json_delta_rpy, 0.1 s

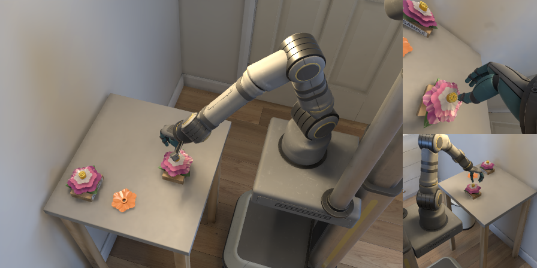R 444 116 116, -2 -3 -100, 87 -49 -1, 28, tips 12 18 106, 18 58 105, 3 59 105. Base. Camera 163 755 1131, 17 -57 -81, -96 -29 0

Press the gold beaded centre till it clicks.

{"arm": {"position": {"x": -13.9, "y": -4.3, "z": 12.6}, "grip": 0.33, "thumb": {"thumb_x": -0.2, "thumb_y": 1.2, "thumb_z": -0.3}}}
